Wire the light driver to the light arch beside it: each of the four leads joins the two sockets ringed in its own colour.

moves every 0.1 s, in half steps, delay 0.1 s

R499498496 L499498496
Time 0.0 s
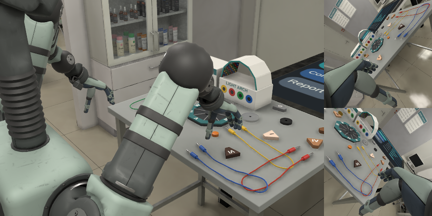C527 R532632472500600500579500561080t513490603i518589604m503590605r489590602e503557393 L438637525501600500421500439081t513510603i518411604m503411605r489410602e423543465

B500502499
B501506495
B501512490
B502519484
B503525479
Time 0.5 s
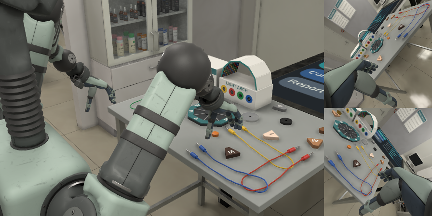C527 R532631472500600500580500560080t513490603i518589604m503590605r489590602e502557394 L439637527500600500420500441081t513510603i518411604m503411605r489410602e423543467

B504531474
B504536470
B505541466
B506545462
B507549459
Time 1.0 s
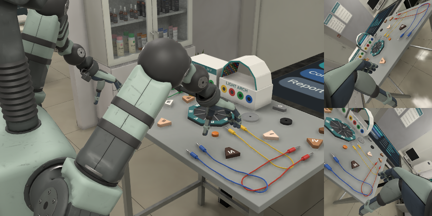C527 R532631476500600500586500551080t513490603i518589604m503590605r489590602e493557401 L445637541500600500414500450081t513510603i518411604m503411605r489410602e423543481

B508554455
R500500500 L500500500 B508557452
B509559450
B509562448
B509563447
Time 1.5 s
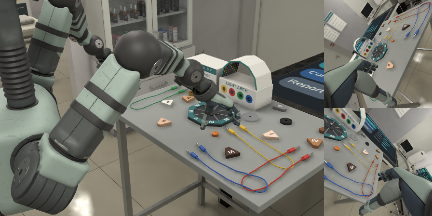C527 R532631482500600500594500535080t513490603i518589604m503590605r489590602e481557414 L458637561500600499406500466081t513510603i518411604m503411605r489410602e426543506

B509564446
B510565446
B510565446
B510564446
B509562447
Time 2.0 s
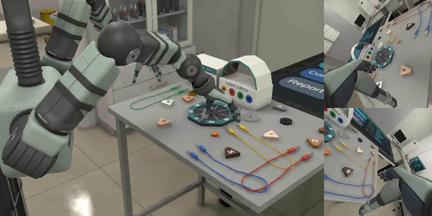C527 R534631490500600500599500515080t513490603i518589604m503590605r489590602e471557433 L477637582500600499401500485081t513510603i518411604m503411605r489410602e434543534

B509561449
B508558451
B508554454
B507551457
B506547461
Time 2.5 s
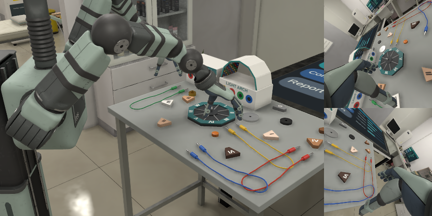C527 R536631495500600500600500497080t513490603i518589604m503590605r489590602e464557451 L498637596500600499400500504081t513510603i518411604m503411605r489410602e447543557

B505543464
B505538468
B504532473
B503527478
B502521482
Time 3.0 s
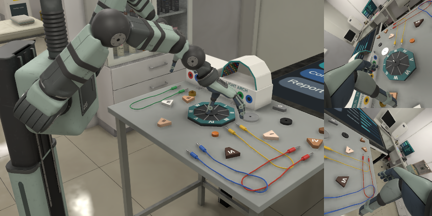C527 R539632499500600500599500485080t513490603i518589604m503590605r489590602e461557465 L512638604500600499401500516081t513510603i518411604m503411605r489410602e458543572

B502515487
B501509493
hold
hold
hold
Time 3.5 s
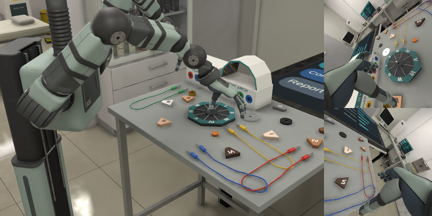C527 R540632500500600500598500481080t513490603i518589604m503590605r489590602e461557469 L517637606500600499402500519081t513510603i518411604m503411605r489410602e462543576

hold
hold
hold
hold
R497498497 Li501500500r500511501
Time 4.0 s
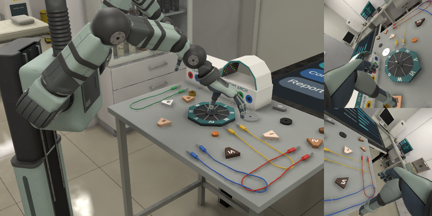C527 R540632500500600500598500481080t513490603i518589604m503590605r489590602e461557469 L517638606500600499402500519081t513510603i518411604m503411605r489410602e462543577

Lm501500500r500539494
Li502500500m502500500r501552474
Lr502543458
L497498499r502521460
hold
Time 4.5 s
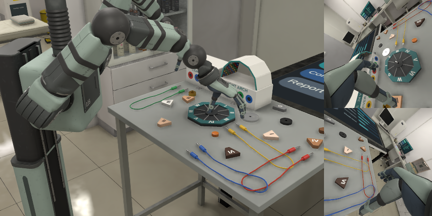C527 R539631500500600500598500481080t513490603i518589604m503590605r489590602e461557469 L516637606500600499402500519081t513510603i520411604m505411605r491465572e462543577

hold
R478498478500502500500 L494506515500510500500t500499500i500503501m500501500r500500496
R460498457500506500500 L494516532500518500500t500496501i500507501m500504500r500500498
R443498439500508500500 L493522542502522499500t500493501i500510501m500508500
R434498432500508500500 L492522543502524499500t500491501i500511500m500510500
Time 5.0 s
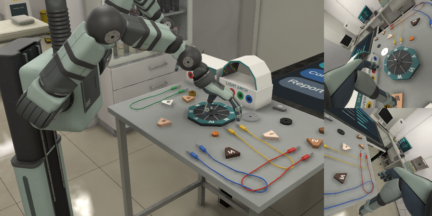C527 R534631494500600500598500479080t513490603i518589604m503590605r489590602e458555465 L516640610500600499404500527081t513508604i520416605m505413605r492466556e463544582

R429498423500510500500 L492520543502524499500t500489501i500510500m500511500
R428498421500510500500 L493520541500524500500t500489500i500511500m500511500
R428498421500510500500 L493520542500524500500t500489500i500511500m500511500
R430500425500510500500 L493522542502524499500t500489500i500511500m500511500
R430500425501510502500 L493522542502522499500t500489500i500511500m500512500
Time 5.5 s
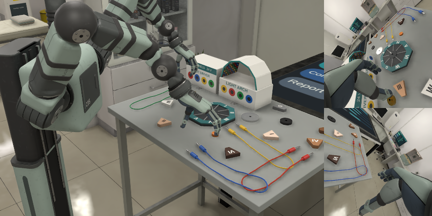C527 R516631474501600500596499470080t513490603i518589604m503590605r489590602e445549448 L515646622500600500412500548049t513493605i520433605m505429605r492466556e466551599

R429498423501510502500e442502435 L493520542500522500500t500489500i500505500m500512500
R427498424498510501500e439510432 L493520542500524500500t500490500i500505500m500505500
R427498424498510501500e441528421 L493520542501524497500t500497500i500503500m500505500
R430498425500510500500e445550407 L495520542501524497500t500496500
R431498422500510500500e443564403 L495520542502524499500t501491498i500506499m500506499r500500499
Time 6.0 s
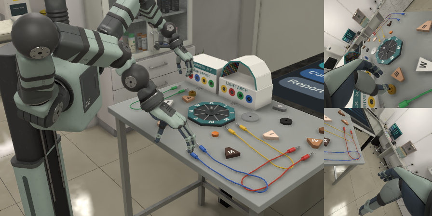C527 R497631454500600500592500462080t513490603i518589604m503590605r489590602e428551430 L514652634501600501425501566026t513481605i520442606m505441605r492466556e468560613

R432500424500510500500e436562425 L495520540500522500500t500499500i500501500m500501500r500501500
R435500429498510501500e433556441 L493520541500522500500t499500500r500500501
R447498444498508501500e445550458 L492518539502522499500t499503500r500500501
R460498459501506502500e465548466 L494516532502518499500t500501500
R478500478501504502500e485530480 L498510518500510500500i500499500
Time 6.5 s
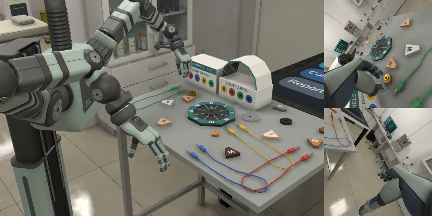C527 R481631436501600500589499454080t513490603i518589604m503590605r489590602e411567410 L512657645501600501441500581022t512478604i520444605m505443605r492466556e466572626

hold
hold
R497500499 L497498499
hold
hold
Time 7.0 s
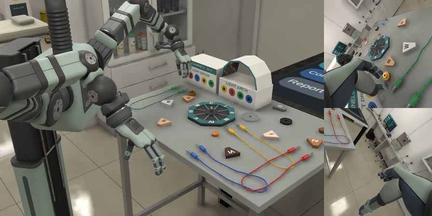C527 R480632435500600500588500453080t513490603i518589604m503590605r489590602e409571407 L512659647501600501443500582023t513478604i520443605m505443605r492466556e466575629

hold
hold
R499498498
R497498497 L497496499
hold
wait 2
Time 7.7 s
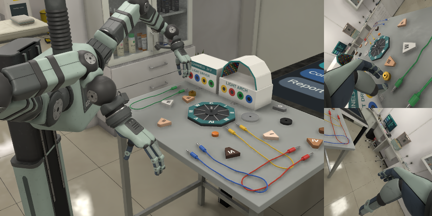C527 R480631434500600500588500453080t513490603i518589604m503590605r489590602e409571407 L512658647501600501443500582023t513478604i520443605m505443605r492466556e466575629

hold
L495514498500496500500
L492532496499494498500
L492544496499492498500
L492548496499490498500
L492550494500492500500
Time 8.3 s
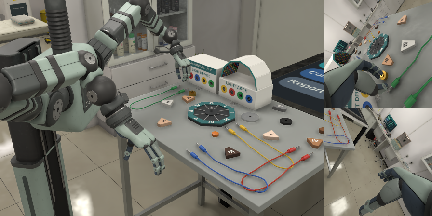C527 R480631434500600500588500453080t513490603i518589604m503590605r489590602e409571407 L512664646502600501440501580023t513478604i520443605m505443605r492466556e467577629

L489548493500494500500
L489542493
L489532491
L489522491
L492512494
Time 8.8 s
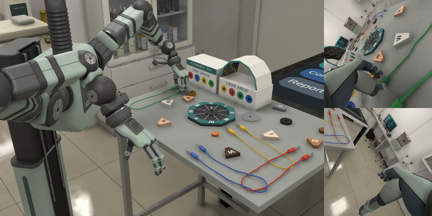C527 R480631434500600500588500453080t513490603i518589604m503590605r489590602e409571407 L509676645502600500436501577023t513478604i520443605m505443605r492466556e469582630

L494506496
L497502497
hold
L497500499
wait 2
Lt500497500i500503500m500504500
Lt500495500i500505500m500505500
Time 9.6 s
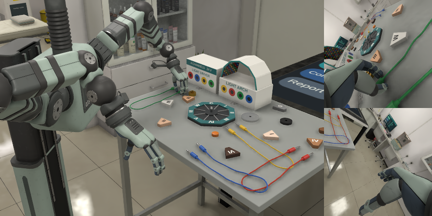C527 R480631434500600500588500453080t513490603i518589604m503590605r489590602e409571407 L509678644502600500436501577023t513478604i520443605m505443605r492466556e470583630

Lm500505500
Lt500496500i500506500m500505500
Lt500496500i500506500m500505500
Lt500496500i500506500m500505500
Lt500501500i500506500m500500499
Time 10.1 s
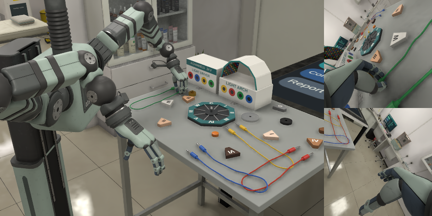C527 R480631434500600500588500453080t513490603i518589604m503590605r489590602e409571407 L509678644502600500436501577011t513474605i520450606m505450606r492466556e470583630

Lt500501500i500506500
Lt500497499i500502499m500503499
Lt500490498i499502499m500505499r500500499
Lt501486496i499503498m500507498r500500497
Lt501485496i499504498
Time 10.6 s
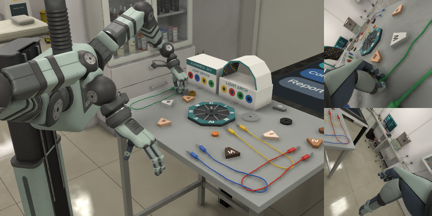C527 R480631434500600500588500453080t513490603i518589604m503590605r489590602e409571407 L508678644502600501436501577009t512474605i520454606m505451606r492466556e470583630

L500492500i499506497m499507497
L500480500r500500498
L501460497r500500498
L502442495
L519434489i499505498r500500498
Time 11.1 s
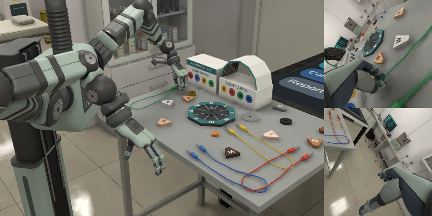C527 R480631435500600500588500453080t513490603i518589604m503590605r489590602e409571407 L509673644502600500436501577007t513472605i520454605m505451606r492466552e470580629

L546440480503502503500
L570458470506506504500r500500498
L583482465508506504500
L579502466508506504500r500499498
L565514473505506502500
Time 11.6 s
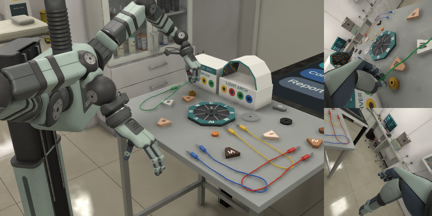C527 R480631434500600500588500453080t513490603i518589604m503590605r489590602e409571407 L525663637499600505439496579007t513472605i520454605m505451606r492466549e473574622

L542522481505504502500
L518526492
L505520496502502499500r500499499
L499512498
hold
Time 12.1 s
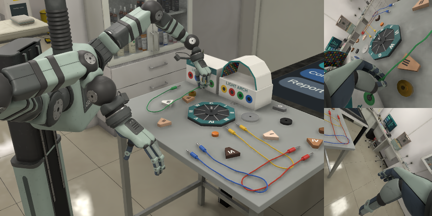C527 R480631434500600500588500453080t513490603i518589604m503590605r489590602e409571407 L533668634497600508442492581007t513472605i520454605m505451606r492465548e480580620

hold
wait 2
L496498501502500499500
L499498503503502497500
L501498504506504494500
L504498505
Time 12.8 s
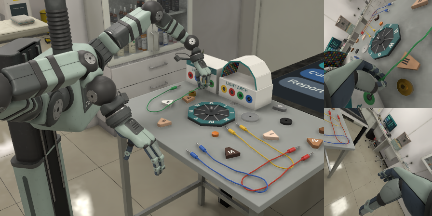C527 R480631434500600500588500453080t513490603i518589604m503590605r489590602e409571407 L533669635499600510442491581007t513472605i520454605m505451606r492464547e480581620

L504498505503502497500
L506500504
L506498504
L506498506
L504498505
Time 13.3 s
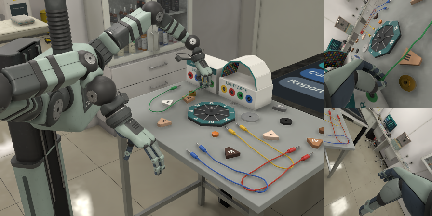C527 R480631434500600500588500453080t513490603i518589604m503590605r489590602e409571407 L535669636501599512443491582007t513472605i520454605m505451606r492464547e480581620

L503498503
L500498500
hold
hold
L500498500500498500500t502482493i498508497m500510496
L504498505t502477491i497511496m500512495
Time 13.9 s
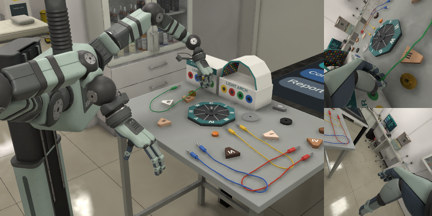C527 R480631434500600500588500453080t513490603i518589604m503590605r489590602e409571407 L536669637501599512443491582007t513472605i520454605m505451606r492464547e480583621

L507496508499498498500t502477490m500512494
L508496510m499513494r500499499
L510498511502500495500t502477490i498512495
L510498511508500491500
L508496512509500489500
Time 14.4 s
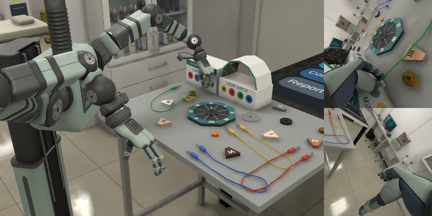C527 R480631434500600500588500453080t513490603i518589604m503590605r489590602e409571407 L538669639502599512442492581006t514471604i519454606m506451606r492464547e480585622

L511496513509502489500
L512498517509502489500
L515498518511500488500
L516500516509500489500
L516500516507500489500
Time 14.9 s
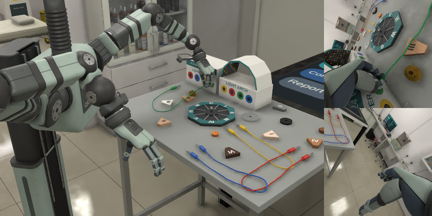C527 R479631434500600500588500453080t513490603i518589604m503590605r489590602e409571407 L540669640511598519443491581006t515470604i520453606m506450607r492463546e481583620

R499498503 L513500513506500492500
hold
L511500513503498497500
hold
hold
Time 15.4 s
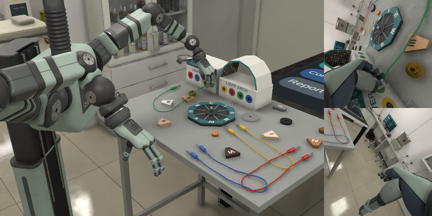C527 R479631434500600500588500453080t513490603i518589604m503590605r489590602e409571407 L541669641515597521443491581006t516470604i520453606m506450607r492463546e481583619

L501500504t499489497i498507498m499507497
L494500494t500499500i500501500m500501500
L490498491t500501500i500499500m500499500
L489494491
L482480489t501500499i500498500m500498500
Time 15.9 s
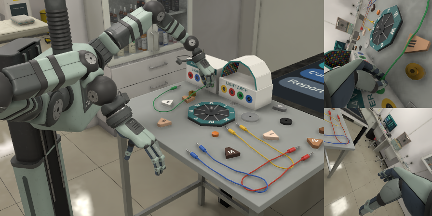C527 R480631435500600500588500453080t513490603i518589604m503590605r489590602e409571407 L540669640516596522442491581009t515473605i520453606m506450607r492463546e482580617

L473466488500500500500i500498500
L454464501495498504500t500505500i500494500m500495500r500500501
L437470520487496506500t498508500i500491499m500493499r500501504
L424482539484496508500t498506501m499495499r500503505
L421492546484496510500t497503501i500496500r500502505
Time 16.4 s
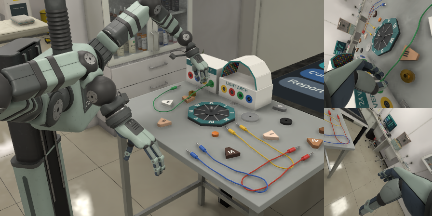C527 R480631434500600500588500453080t513490603i518589604m503590605r489590602e409571407 L531662640513597519441492580017t516476604i520447606m506445607r492464548e477573617

L420502551484496510500t498500500r500501505
L421508548486496509500r500500504
L428510542488496508500
L440510535488496508500
L454510526491498505500
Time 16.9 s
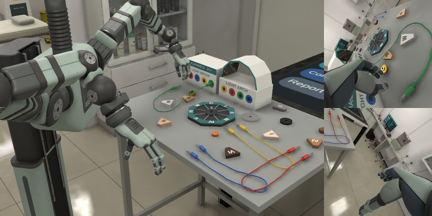C527 R480631435500600500588500453080t513490603i518589604m503590605r489590602e409571407 L510663652505600506438499579023t513478604i520443606m505442606r492466555e466576630

L468506517494498502500
L482502508496498501500
hold
hold
hold
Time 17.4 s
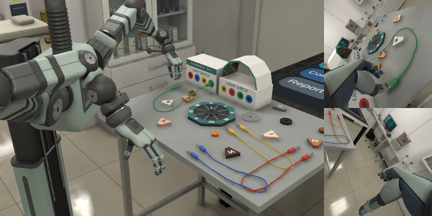C527 R480631434500600500588500453080t513490603i518589604m503590605r489590602e409571407 L503665657502600500437501578023t513478604i520443606m505442606r492466555e461581635

L495514498
L491530499502498499500
L489540498503496501500
L488542496
L487538492500498500500
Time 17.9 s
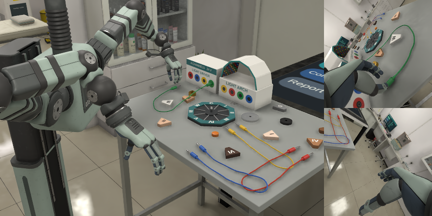C527 R480631434500600500588500453080t513490603i518589604m503590605r489590602e409571407 L502670656502600501436500577023t513478604i520443606m505442606r492466555e462583635

L487530492
L489520493
L494514494
L496508495
hold
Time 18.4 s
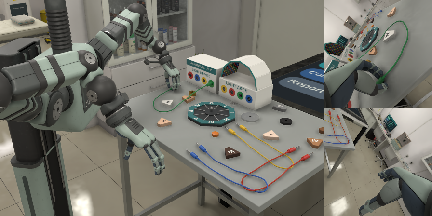C527 R480631434500600500588500453080t513490603i518589604m503590605r489590602e409571407 L499678655502600501435500576023t513478604i520443606m505442606r492466555e463586636

L496502499
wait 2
Lt500497501i500504500m500504500
Lt500496501i500506500m500506500
Lt500496500
Lt500494499i500507499m500506499
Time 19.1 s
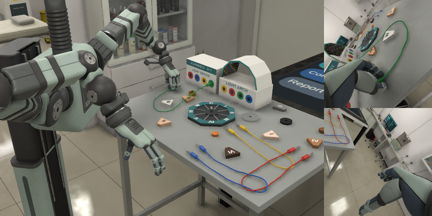C527 R480631434500600500588500453080t513490603i518589604m503590605r489590602e409571407 L499678654502600501435500576017t513476605i520447606m505446606r492466555e463586636

Lt500493499i500506499m500506499
Li500506500m500506500
Lt500499500m501500500
Lt500497499i499500500m500501499
Lt501490498i499503499m500505498r500500499
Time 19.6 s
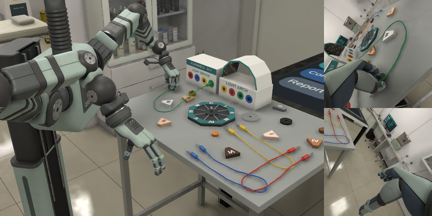C527 R480631434500600500588500453080t513490603i518589604m503590605r489590602e409571407 L499678654502600501435500576009t513474605i520454606m506451606r492466555e463586636

Lt501486496i499505498m499507497r500500497
L497492499t501485496i499506498
L497474499m499507497
L496452493r500500498
L485434482m500507497r500500498
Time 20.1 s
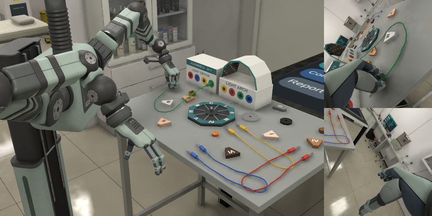C527 R480631435500600500588500453080t513490603i518589604m503590605r489590602e409571407 L499675654501600501435500576007t513473605i520454606m505452606r492466552e463585635

L476420468
L471410459500502500500r500500498e496422453
L470406455e479414450
L467408452e473418446
L465408453t501486496r500499498
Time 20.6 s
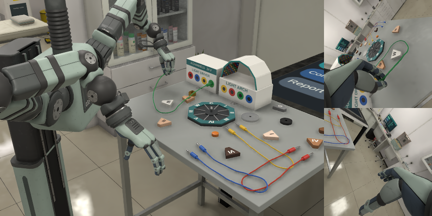C527 R480631434500600500588500453080t513490603i518589604m503590605r489590602e409571407 L493653645502600501436500577007t513473605i520454606m505451606r492466549e462566625

L465408453500502500500
L468408450
L473408446501502502500e449438433
L493412449r500499499e446446440
L522414454500502500500
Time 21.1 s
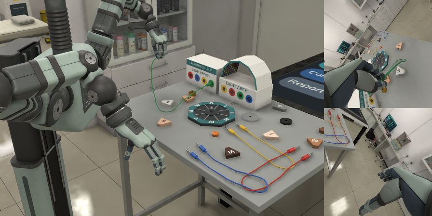C527 R480631434500600500588500453080t513490603i518589604m503590605r489590602e409571407 L486629632501600502437499577007t513473605i520454606m506451606r492465548e453547607

L550428455
L569448449
L578468437500502500500
L577482429
L571490423
